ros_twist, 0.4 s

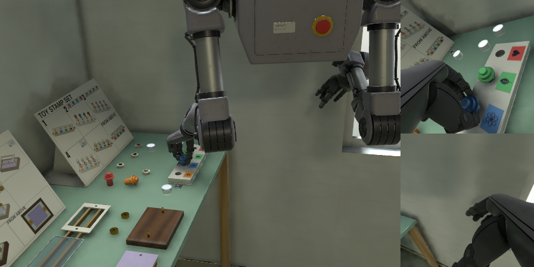R 361 -178 232, 10 57 -82, 98 -19 -1, 96, tips 15 -12 123, 26 105 124, 5 106 125, -16 106 122, -40 102 103. L 307 315 49, 1 1 -100, -77 -64 -2, 30, tips 16 -25 125, 22 -69 126, 5 -69 125, -12 -43 56, -28 -40 51. Base. Camera -1129 215 759, 92 2 -39, 1 -100 -4

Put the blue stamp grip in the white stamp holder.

right_twist: {linear: {x: 0.000, y: 0.000, z: 0.000}, angular: {x: 0.00, y: 0.00, z: 0.00}}
right_gripper: {position: 0.096}
right_thumb: {thumb_x: 0.000, thumb_y: 0.000, thumb_z: 0.000}
right_index: {index_x: 0.000, index_y: 0.000, index_z: 0.000}
right_middle: {middle_x: 0.000, middle_y: 0.000, middle_z: 0.000}
right_ring: {ring_x: 0.000, ring_y: 0.000, ring_z: 0.000}
right_little: {little_x: 0.000, little_y: 0.000, little_z: 0.000}
left_twist: {linear: {x: 0.000, y: 0.001, z: -0.012}, angular: {x: 0.00, y: 0.00, z: 0.00}}
left_gripper: {position: 0.015}
left_thumb: {thumb_x: 0.000, thumb_y: 0.000, thumb_z: 0.000}
left_index: {index_x: 0.000, index_y: 0.000, index_z: 0.000}
left_middle: {middle_x: 0.000, middle_y: 0.000, middle_z: 0.000}
left_ring: {ring_x: 0.000, ring_y: 0.000, ring_z: 0.000}
left_little: {little_x: 0.000, little_y: 0.000, little_z: 0.000}
cmd_vel: {linear: {x: 0.000, y: 0.000}, angular: {z: 0.000}}
